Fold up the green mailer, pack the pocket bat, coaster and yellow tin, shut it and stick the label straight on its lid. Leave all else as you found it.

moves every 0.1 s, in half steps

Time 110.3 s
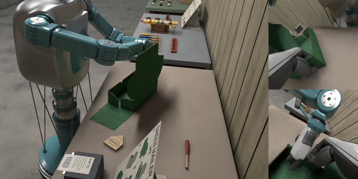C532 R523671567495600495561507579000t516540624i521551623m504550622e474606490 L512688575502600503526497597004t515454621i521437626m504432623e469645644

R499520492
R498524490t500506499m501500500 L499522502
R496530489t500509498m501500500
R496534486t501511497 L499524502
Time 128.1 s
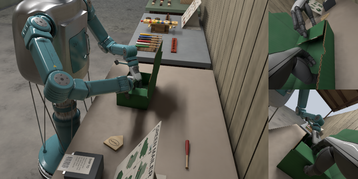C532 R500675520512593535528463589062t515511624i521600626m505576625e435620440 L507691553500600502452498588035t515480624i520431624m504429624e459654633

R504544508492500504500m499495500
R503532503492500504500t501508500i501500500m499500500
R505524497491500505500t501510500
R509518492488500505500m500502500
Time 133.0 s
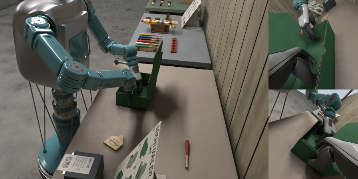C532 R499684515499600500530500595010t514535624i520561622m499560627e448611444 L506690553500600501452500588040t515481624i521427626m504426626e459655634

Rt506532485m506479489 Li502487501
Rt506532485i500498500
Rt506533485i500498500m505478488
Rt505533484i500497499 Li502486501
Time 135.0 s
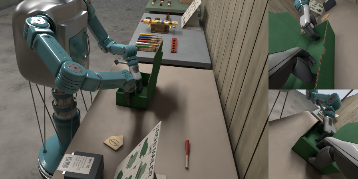C532 R499685514501600501530499595003t516541622i521559621m505559627e447612444 L507690553501600501451500587040t515481624i521427626m504425626e459655634

Li503482500
hold
hold
R501522498t504530483 L493532502t500497500i501496501m500503500
R500524497t503529484i499497499m499481490 L494520500t500495500i500502501m500505500
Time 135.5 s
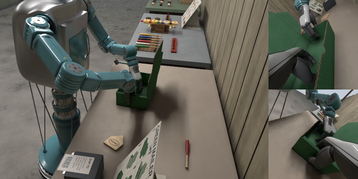C532 R499685514501600501530499595003t517542622i521560621m506560627e446612444 L507690554500600502451499587040t515480624i521426625m504424625e459655634

R500524494t503528485 L497510500i500503500m500505500
R501524493 L499498502t500496500i500504500m500505500
Rt504526487i500497500m504481491 L499480502t500496500i501505500m500505500
R501524493 L500460500t500496500m500505500
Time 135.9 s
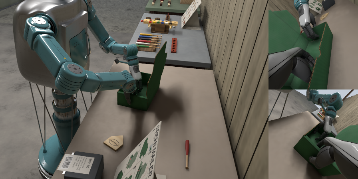C532 R499685513501600502530498595003t515544621i520562622m500560627e446612443 L506689554497600505452494588030t515475624i521430625m504430625e461654633

L497442497t500496500i500504500m500505500
L494434498500502500500t500496500i500505500m500505500
L489434488500510500500t500496500i500505500m500505500
L480442478501520498500t500496500i500505500m500505500
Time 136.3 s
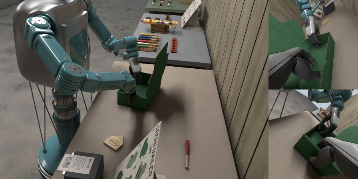C532 R500685513501600502530498595003t516544621i520563622m504561628e446612443 L504676553498600505455494589019t516470624i521435625m504437625e465652631

L473458464503528500500t500496500i500505500m500505500
L468472457501532498500t499496500i500505500m500505500
L466484453501534498500t499496500i500505500m500505500
L466488453501534498500t500496500i500505500m500505500
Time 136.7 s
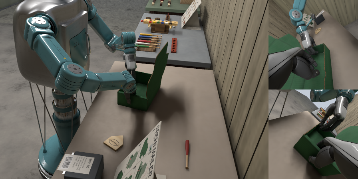C532 R500685513501600502531498595003t516544621i520563622m504561628e446612443 L498668545501600507475494597009t515466624i521441625m504442625e470650625

L466490453501534498500t500495500i500505500m500505500
L466490453501536498500t500495500i500505500m500505500
L466490453501536498500t500495500i500506500m500504500e524482465
L468492455501534498500t500495500e530476470
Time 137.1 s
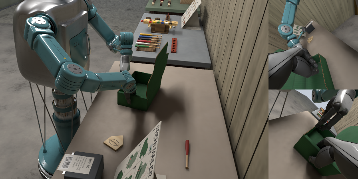C532 R500685513501600502531498595003t516544621i520563622m504561628e446612443 L490666535504600507500492600000t515460625i521446626m504448626e474647617

L474494463501528498500t501487496i499509497m500505498e525480474
L482496472500520500500t503474488i498518491m500509495e514488478
L489496483500512500500
L495498491500506500500t503481492i499514494m501506497
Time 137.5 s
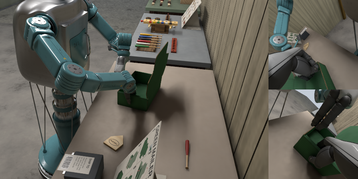C532 R500685513501600502531498595003t516544621i520563622m504561628e446612443 L486665529506600507516492598000t514455623i521449625m503452624e478644612

L498500496t502490496i499508497m501502499
Lt501499499i499502499m501500500
Lt500502500i498500500m500499501
Lt500500499
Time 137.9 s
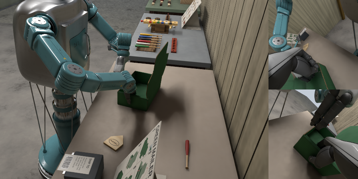C532 R500685513501600502531498595003t516544621i520563622m504561628e446612443 L485664528507600507517492598000t514457624i522449625m504450625e478644612

hold
hold
Lm500501499
L503502500
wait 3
Rt504526485i500493498m501479490 L506508474500508500500i499502499
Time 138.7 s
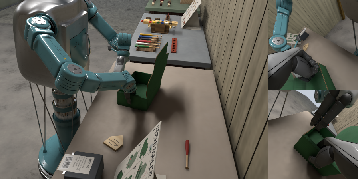C532 R500685513501600502531498595003t516544621i520563622m504561628e446612443 L486665528507600507517492598000t514458623i522449626m504451625e478644612

Rt504527485i500492498 L507518451500514500500
Rm501478490 L506526453500514500500
Rt504527484 L506530468500510500500
L503528487
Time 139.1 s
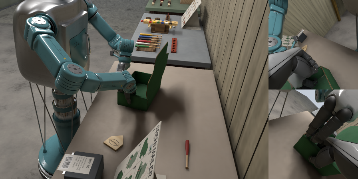C532 R500685513501600502531498595003t517544621i521563622m504561628e446612443 L487670520507600507526491596000t514458623i522449625m504451625e478642605

L503524497
L503522505
R493526496 L504526511
L507530514t502484494i499511496m500503500
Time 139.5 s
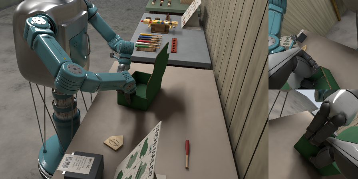C532 R500686513502600502531498595003t517545620i521564623m504562629e446612443 L487672520508600505526493596000t514458623i522449625m504453622e478643605

R493526496 L507534514t503480492i498512495m500504500
R494526498 L507538516t502483494i498510496m500502501
L509542518t503483493i498509495m501503500
Lt503482493i498511495
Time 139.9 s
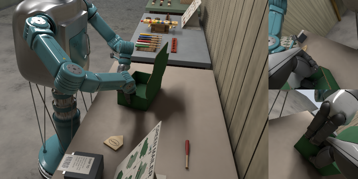C532 R500686513502600502531498595003t517546620i521564623m504563629e446612443 L487672520508600504527494596000t514457623i522451625m504453622e477643606

L509542518506498502500t503481493
L507542516t503480492i497512494m500504499
Lt504480491i498513494m500504499
Lt504479490i499514493
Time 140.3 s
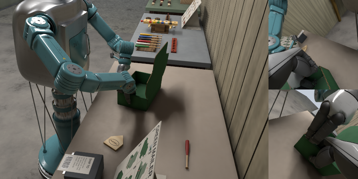C532 R500686513502600502531498595003t517546620i521564623m504562629e446612443 L487672520508600504526495596000t513456623i520450625m504454623e477644606

R496518499t501513494i500495499m500488495 L509530511t504483493i501512495m500501500
R498506499t499500500i500499500m500499500 L502510504t502499498i501497499m500489502
R500498500t500499500i500501500m500501500 L501486508t501518501i501485501m499476504
R502496501t500499500i500501500m501502500 L499460523502498501500t501525501i500480501m499471503
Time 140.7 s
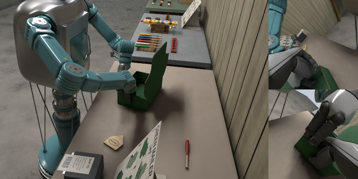C532 R500685513500600501531499595007t517543621i521566623m504564629e446612443 L487670521507600506526492596006t515462623i522443625m504440625e478643606

R500496500t500499500i500502500 L510450547500486500500i501481501m500480501
R500496500t500498500i500503500m500502499 L521466575497470500500i500487500
R500480500t499485502i500511501m500510498 L531484591496460502500
R500450500t498474503i500518502m500515496e501468490 L534494596496454502500
